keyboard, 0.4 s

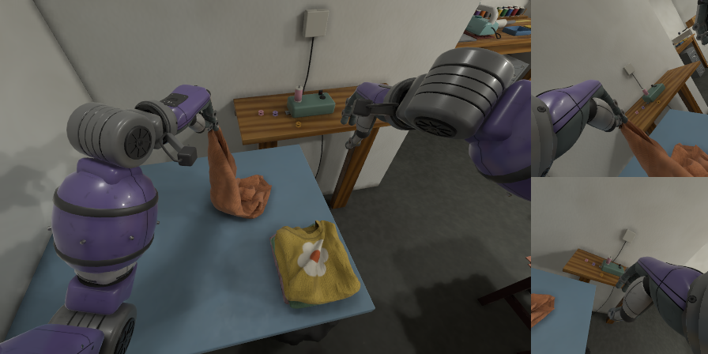R 165 281 376, -12 96 27, 9 -26 96, 43, tips 15 18 124, 21 76 125, 4 76 125, -13 76 121. L -111 290 405, 16 85 49, -26 52 -81, 0, tips 12 -49 121, 22 -46 124, 3 -49 126, -13 -47 122. Base. Head 8 48. Camera 544, 0 74 67, 100 0 0

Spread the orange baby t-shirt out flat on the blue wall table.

L> a21 f40 s1 q1
